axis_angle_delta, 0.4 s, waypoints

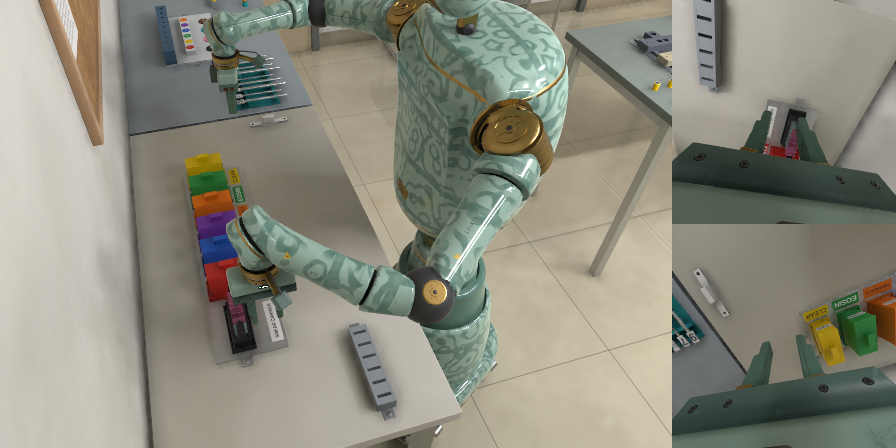R 477 -412 181, 1 0 -100, 17 99 0, 34. L 531 282 183, 0 0 -100, 100 0 0, 35. Base. Camera 591 909 1039, -21 -67 -71, -96 29 0

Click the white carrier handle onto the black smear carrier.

right position: 0.0 0.0 0.0
left position: 0.0 0.0 0.0
base: 2.0 1.5 3.1
